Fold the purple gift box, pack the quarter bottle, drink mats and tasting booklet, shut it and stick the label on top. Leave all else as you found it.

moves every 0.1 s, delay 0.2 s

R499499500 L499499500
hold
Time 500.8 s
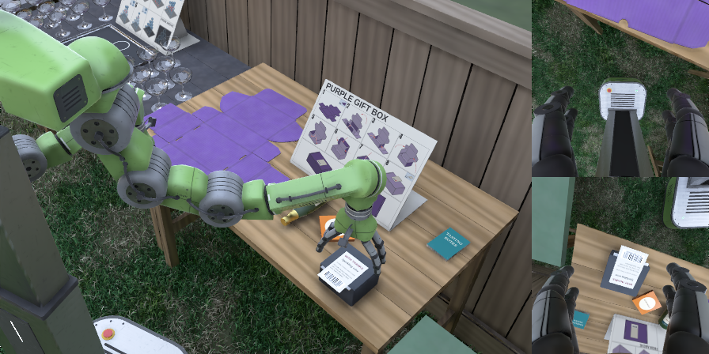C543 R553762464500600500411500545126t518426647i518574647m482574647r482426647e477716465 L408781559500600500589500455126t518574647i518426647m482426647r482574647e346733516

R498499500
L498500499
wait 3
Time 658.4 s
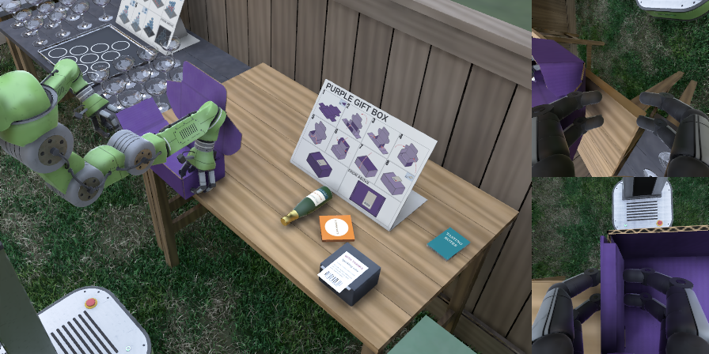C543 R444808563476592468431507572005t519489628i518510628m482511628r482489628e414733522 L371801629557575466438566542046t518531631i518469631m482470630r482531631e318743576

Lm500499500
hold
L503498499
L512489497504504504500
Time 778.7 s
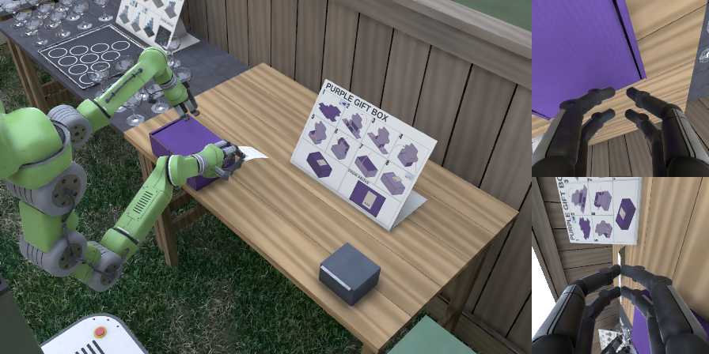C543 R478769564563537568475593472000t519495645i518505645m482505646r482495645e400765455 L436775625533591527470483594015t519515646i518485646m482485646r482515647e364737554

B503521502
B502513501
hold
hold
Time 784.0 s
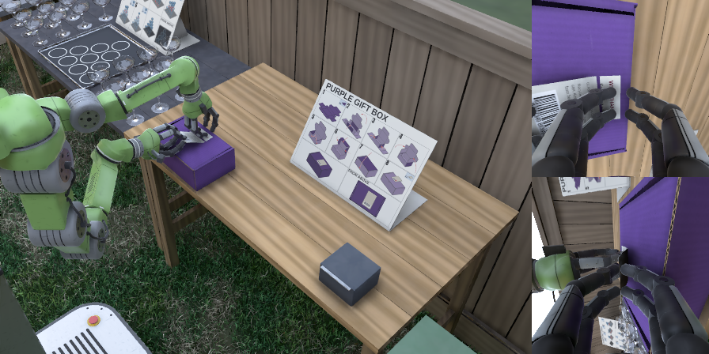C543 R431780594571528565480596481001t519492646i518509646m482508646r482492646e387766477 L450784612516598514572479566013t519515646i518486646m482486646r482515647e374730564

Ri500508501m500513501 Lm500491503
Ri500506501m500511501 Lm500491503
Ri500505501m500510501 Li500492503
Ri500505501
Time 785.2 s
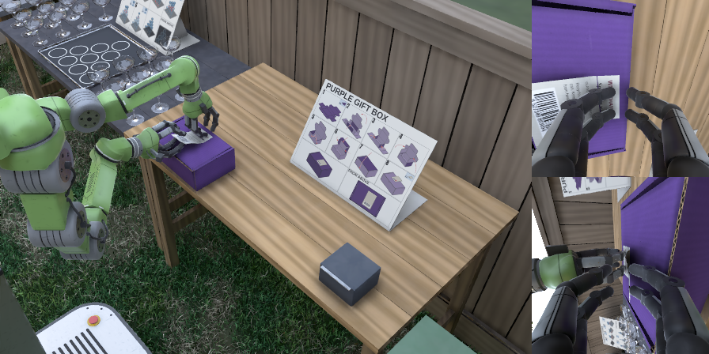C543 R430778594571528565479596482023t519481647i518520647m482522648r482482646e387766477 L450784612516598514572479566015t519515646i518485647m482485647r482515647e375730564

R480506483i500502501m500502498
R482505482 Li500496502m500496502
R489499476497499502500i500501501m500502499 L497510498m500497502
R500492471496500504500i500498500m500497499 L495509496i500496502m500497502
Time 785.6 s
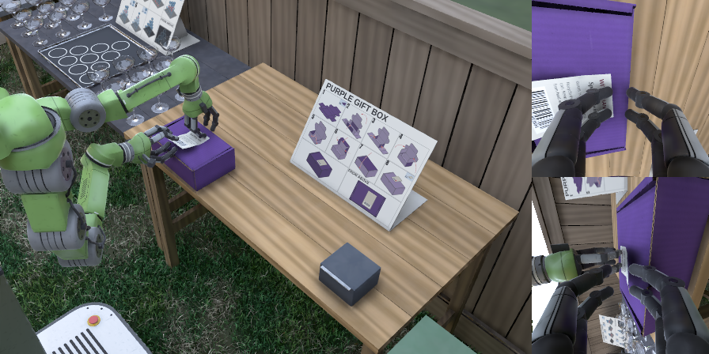C543 R424780588571528565479596481023t519481647i518521647m482523648r482482646e386767472 L450784612516598514572479566018t519515646i518481648m482480647r482515647e375730564

R518491467495500505500m500495499 L491508493i500496502m500497502
R535492466495500506500 L487507489
R544492471496501508500 L485506487
R548492478496503511500m500499500 L484505486i500491502
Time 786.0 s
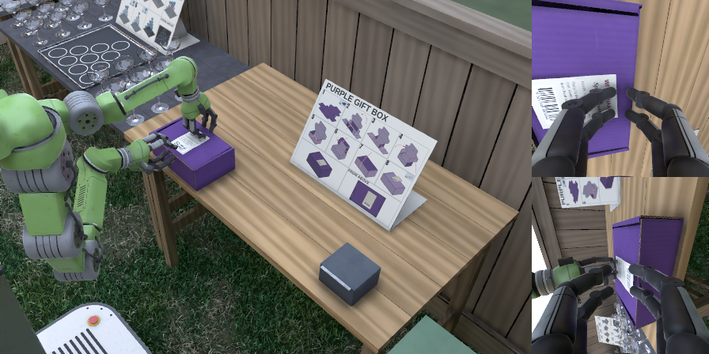C543 R428777575569536563474593475023t519481647i518520647m482521646r482482646e387767461 L448784610516598514572479566013t519515646i518487647m482486647r482515647e373732563

R549491482495504512500 L484505487
R550491483494504513500 L484505488
R551492483494504513500 L484505488i500492502m500493502
R551492483494504513500 L484505487m500492502
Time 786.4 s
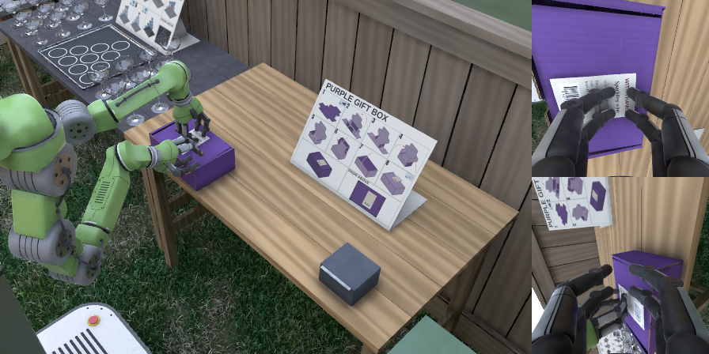C543 R449774566564551558458586470022t519481647i518519647m482519646r482482646e387765459 L443784605516598514572478566015t519515646i518485647m482486647r482515647e367736559

R550491482495504513500 L484505487
R546491483495503513500 L485504487m500492502
R529494489497502508500 L485504486
Re510500509 L485504487i500494502m500493501
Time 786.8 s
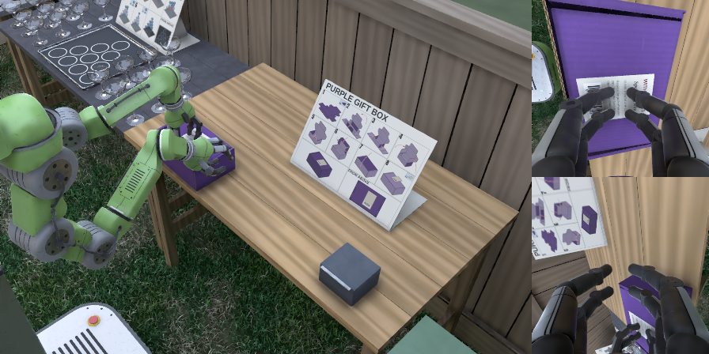C543 R471771559555567550441573467022t519481647i518519647m482519646r482482646e394761469 L437785600516598514572478566016t519515646i518484647m482484647r482515647e362740555

L489504492
Lm500494501
Li500495501
Lm500496501
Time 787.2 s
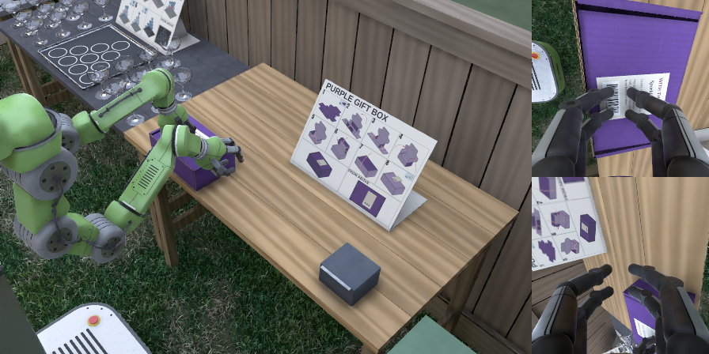C543 R476770557552570548437570466022t519481647i518519647m482519646r482482646e399760473 L433785596516598514572479566016t519515646i518483647m482482647r482515647e357742551

Lm500497501
Li500496502
R499500500 Lm500498502
R499501501
Lm500499502
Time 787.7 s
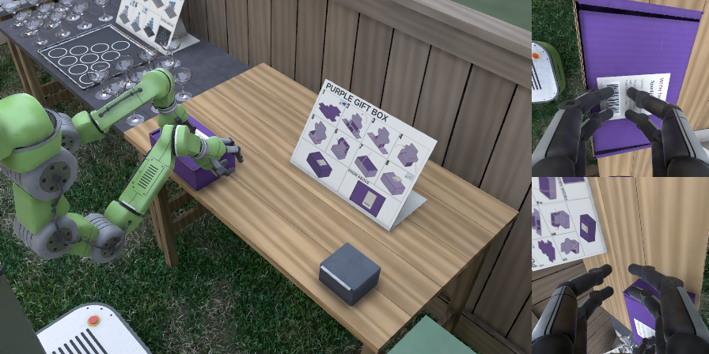C543 R476771557552570548437570466022t519481647i518519647m482519646r482482646e399760473 L433785596516598514572479566016t519515646i518483647m482482647r482515647e357742551

Li500496501m500499501
R500499500 Li500497501
Lm500499501
Rt500494500i500505499m500505500r500494500 L496495502500499500500t500506500i500491501m500493501r500506500
Rt500489500i500511499m500511500r500488500 L493479506t500511500i500484500m500486500r500512500
Rt500487500i500513500m500513500r500486500 L486471515501497498500t500516500i500482499m500483499r500517500
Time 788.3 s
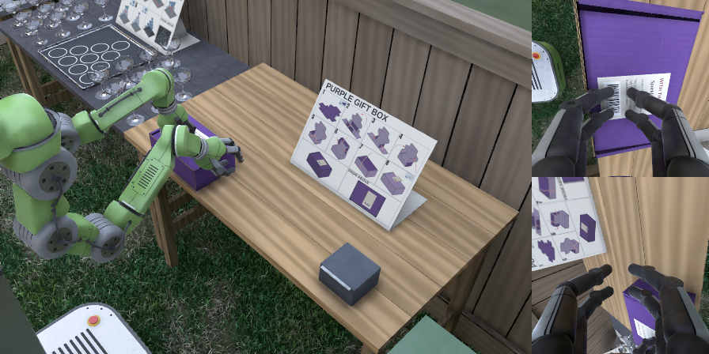C543 R476771557552570548437570466022t519481647i518519647m482519646r482482646e399760474 L433785596516598514572479566016t519515646i518483647m482483647r482515647e357742551

Rr500490500 L475478524501495497500i500489499m500489499
L467488531501494497500t500507500i500496499m500495499
L465491534501494496500
L465492535501494496500
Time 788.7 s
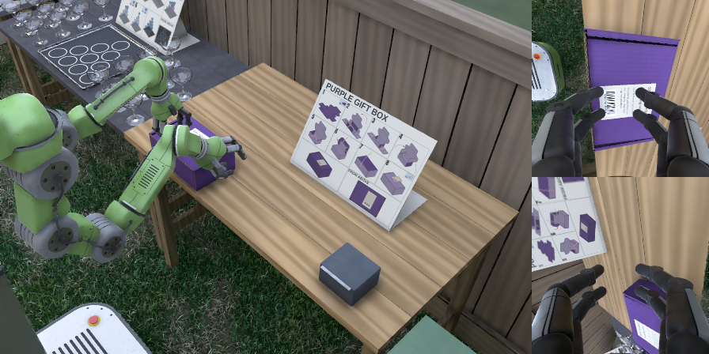C543 R476771558552570548437570466046t519469647i518531647m482531646r482469647e399760474 L427776602517597515569477569048t519530646i518466647m482468647r482530647e354740553

L466491535501493497500
L466491535501493497500
L466492534501494497500
L466491535502494496500
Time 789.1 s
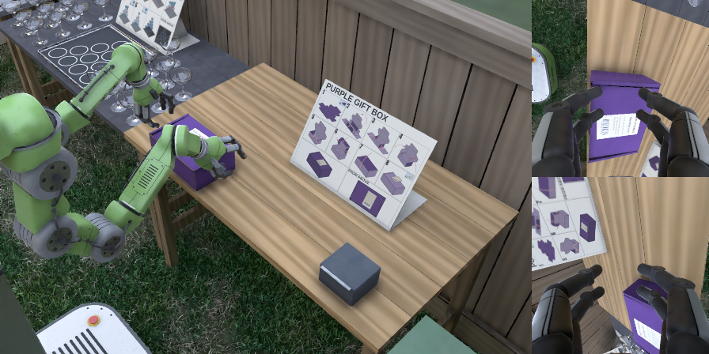C543 R476771558552570548437570466049t519467647i518532647m482533646r482467647e399760474 L412773617521596518560472575050t519533646i518467646m482467647r482533647e346741556

L466491535502493496500
L473493526501494497500
L487496512
hold
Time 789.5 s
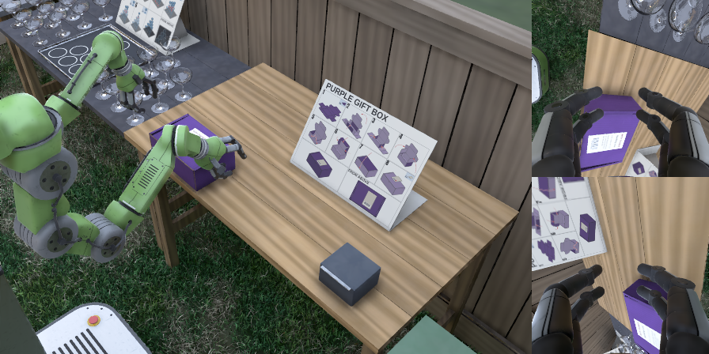C543 R476771558552570548437570466049t519467647i518532647m482533646r482467647e399760474 L397769632525594522551468580050t519533646i518467646m482467647r482533647e341741561

hold
hold
hold
hold
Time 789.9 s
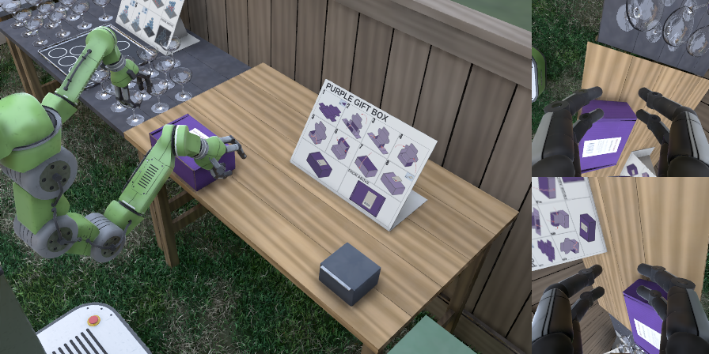C543 R476771558552570548437570466049t519467647i518532647m482533646r482467647e399760474 L394768635526594523549467581050t519533646i518467646m482467647r482533647e340741562

R499499498 L499499499
hold
hold
hold
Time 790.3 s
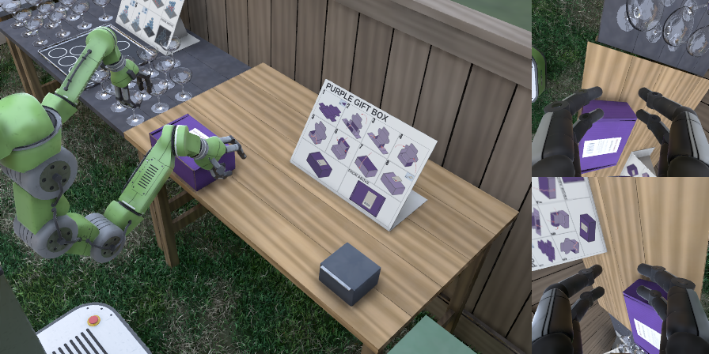C543 R476771557552570548437570466049t519467647i518532647m482533646r482467647e399760473 L394768635525594523549467581050t519533646i518467646m482467647r482533647e340741562

hold
L499499499
hold
hold
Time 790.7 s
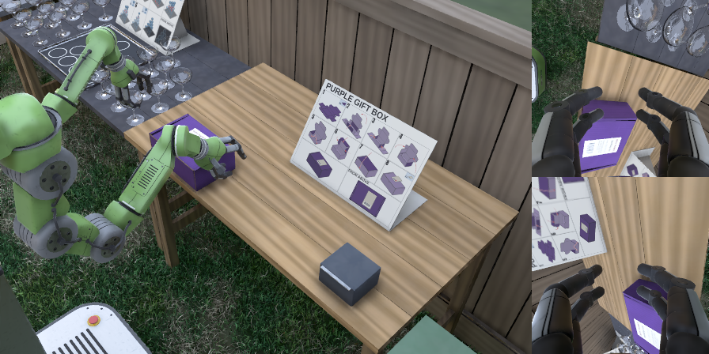C543 R476771557552570548437570466049t519467647i518532647m482533646r482467647e399760473 L394768635525594523549467581050t519533646i518467646m482467647r482533647e340741562

hold
hold
hold
hold
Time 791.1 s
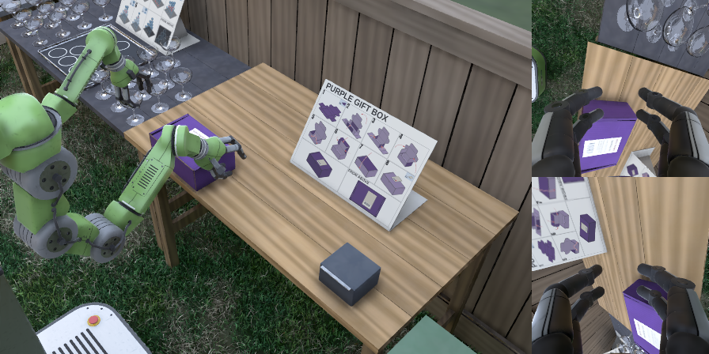C543 R476771557552570548437570466049t519467647i518532647m482533646r482467647e399760473 L394768635525594523549467581050t519533646i518467646m482467647r482533647e339741562

done
